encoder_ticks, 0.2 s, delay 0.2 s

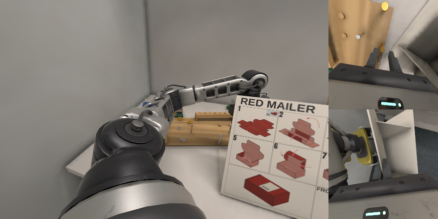R joints 130 50 -117 126 -31 74 -25, 241 -111 174, -46 35 -81, 87 0 -50, 3. L joints 70 62 -55 88 -100 106 5, 465 390 84, 0 -1 -100, -29 -96 1, 31. Torso joints 324. Base. Head 74 29. Camera 66 87 404, 25 84 -48, 96 -28 0
3526,2620,722,3477,1695,2894,1764,3,2843,2749,1420,3047,909,3258,2106,31,324,0,0,2048,2885,2376

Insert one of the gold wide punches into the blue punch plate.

3525,2620,723,3474,1699,2897,1763,0,2820,2755,1414,3052,898,3231,2104,31,325,0,0,2048,2885,2376
